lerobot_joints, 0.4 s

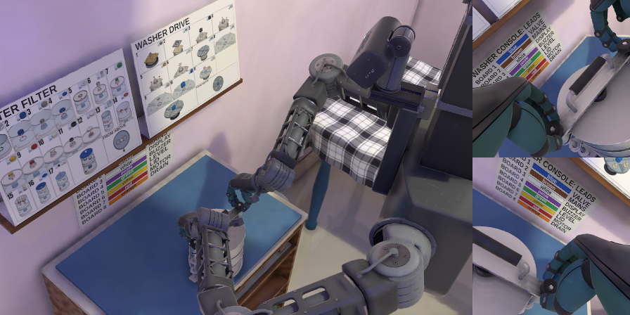R joints 85 31 -112 118 41 -88 120, 465 -91 197, 0 0 -100, 92 -40 0, 19, tips 15 30 124, 24 62 125, 6 65 125, -10 43 56. L joints 72 46 -94 107 52 -46 35, 526 88 197, 0 0 -100, -78 62 0, 18, tips 15 -31 124, 24 -65 125, 5 -64 125, -10 -43 56. Torso joints 456. Base. Camera 156 933 1390, 23 -69 -68, -93 -37 7
{"right_j1.pos": 85.5, "right_j2.pos": 31.3, "right_j3.pos": -111.7, "right_j4.pos": 117.6, "right_j5.pos": 41.0, "right_j6.pos": -87.7, "right_j7.pos": 119.9, "right_grip.pos": 19, "right_thumb_x.pos": 14.8, "right_thumb_y.pos": 30.3, "right_thumb_z.pos": 123.7, "right_index_x.pos": 23.6, "right_index_y.pos": 62.5, "right_index_z.pos": 125.2, "right_middle_x.pos": 6.5, "right_middle_y.pos": 65.4, "right_middle_z.pos": 125.2, "right_ring_x.pos": -9.9, "right_ring_y.pos": 42.9, "right_ring_z.pos": 55.6, "left_j1.pos": 72.3, "left_j2.pos": 45.6, "left_j3.pos": -93.7, "left_j4.pos": 107.3, "left_j5.pos": 52.1, "left_j6.pos": -46.0, "left_j7.pos": 35.5, "left_grip.pos": 19, "left_thumb_x.pos": 14.8, "left_thumb_y.pos": -30.8, "left_thumb_z.pos": 123.9, "left_index_x.pos": 24.0, "left_index_y.pos": -64.6, "left_index_z.pos": 125.2, "left_middle_x.pos": 5.5, "left_middle_y.pos": -63.8, "left_middle_z.pos": 124.8, "left_ring_x.pos": -10.2, "left_ring_y.pos": -43.0, "left_ring_z.pos": 55.8, "t1.pos": 455.6, "forward.pos": 0.0, "left.pos": 0.0, "turn_left.pos": 0.0}

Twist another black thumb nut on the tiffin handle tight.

{"right_j1.pos": 81.4, "right_j2.pos": 25.8, "right_j3.pos": -106.4, "right_j4.pos": 110.8, "right_j5.pos": 49.0, "right_j6.pos": -100.8, "right_j7.pos": 135.2, "right_grip.pos": 4, "right_thumb_x.pos": 14.7, "right_thumb_y.pos": 49.9, "right_thumb_z.pos": 117.7, "right_index_x.pos": 21.7, "right_index_y.pos": 51.6, "right_index_z.pos": 122.1, "right_middle_x.pos": 5.9, "right_middle_y.pos": 54.5, "right_middle_z.pos": 121.2, "right_ring_x.pos": -9.8, "right_ring_y.pos": 42.6, "right_ring_z.pos": 56.2, "left_j1.pos": 77.7, "left_j2.pos": 44.9, "left_j3.pos": -98.6, "left_j4.pos": 100.7, "left_j5.pos": 80.2, "left_j6.pos": -37.8, "left_j7.pos": -4.0, "left_grip.pos": 4, "left_thumb_x.pos": 13.8, "left_thumb_y.pos": -51.8, "left_thumb_z.pos": 116.9, "left_index_x.pos": 21.8, "left_index_y.pos": -53.4, "left_index_z.pos": 122.3, "left_middle_x.pos": 5.6, "left_middle_y.pos": -54.9, "left_middle_z.pos": 121.0, "left_ring_x.pos": -10.2, "left_ring_y.pos": -42.7, "left_ring_z.pos": 56.2, "t1.pos": 455.6, "forward.pos": 0.0, "left.pos": -0.1, "turn_left.pos": 0.0}
